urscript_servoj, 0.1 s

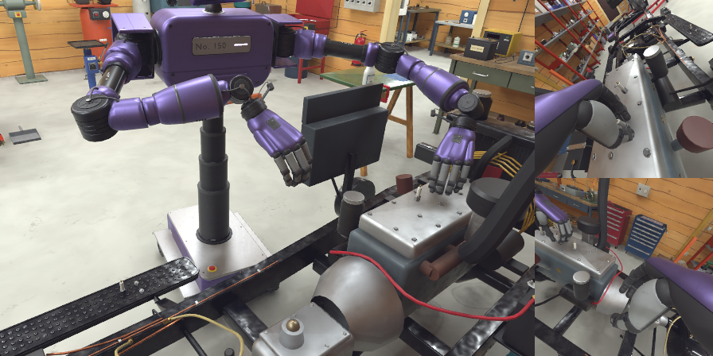R joints 77 29 -76 113 50 -70 74, 713 34 1019, -6 31 -95, 96 27 3, 66, tips 26 36 218, 37 128 220, 7 128 219, -22 129 212, -48 132 191. L joints 88 56 -100 56 132 -62 -74, 856 644 896, 0 0 -100, -50 87 0, 25, tips 26 -56 218, 37 -107 219, 7 -108 219, -22 -108 212, -48 -112 191. Torso joints 493. Camera 1799 -674 1677, -77 43 -47, 46 88 5
servoj([1.3412, 0.5084, -1.3347, 1.9694, 0.8661, -1.2179, 1.2848]) # right
rq_move(155) # right
set_thumb([0.026, 0.036, 0.218]) # right
set_index([0.037, 0.128, 0.220]) # right
set_middle([0.007, 0.128, 0.219]) # right
set_ring([-0.022, 0.129, 0.212]) # right
set_little([-0.048, 0.132, 0.191]) # right
servoj([1.5280, 0.9814, -1.7378, 0.9827, 2.2996, -1.0778, -1.2868]) # left
rq_move(217) # left
set_thumb([0.026, -0.056, 0.218]) # left
set_index([0.037, -0.107, 0.219]) # left
set_middle([0.007, -0.108, 0.219]) # left
set_ring([-0.022, -0.108, 0.212]) # left
set_little([-0.048, -0.112, 0.191]) # left
set_torso([0.493])

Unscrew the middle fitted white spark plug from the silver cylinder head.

servoj([1.3411, 0.5089, -1.3345, 1.9703, 0.8660, -1.2182, 1.2852]) # right
set_thumb([0.026, 0.035, 0.218]) # right
set_index([0.036, 0.127, 0.220]) # right
set_middle([0.007, 0.128, 0.220]) # right
servoj([1.5286, 0.9848, -1.7388, 0.9901, 2.2970, -1.0706, -1.2759]) # left
rq_move(225) # left
set_thumb([0.026, -0.061, 0.218]) # left
set_index([0.037, -0.102, 0.219]) # left
set_middle([0.007, -0.104, 0.219]) # left
set_ring([-0.022, -0.104, 0.212]) # left
set_little([-0.048, -0.108, 0.191]) # left
